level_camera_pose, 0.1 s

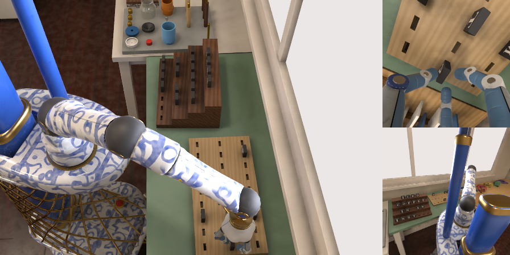R 138 1150 423, 0 100 0, 100 0 5, 30, tips 0 -23 147, 20 12 146, -20 12 147. Base. Camera 1218, 1 81 58, 100 -1 0
R534787356500600500600500505030t500500500i500500500m500500500 B500500500

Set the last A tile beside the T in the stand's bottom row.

R534791356500600500600500505024t500504500i497499500m504497500
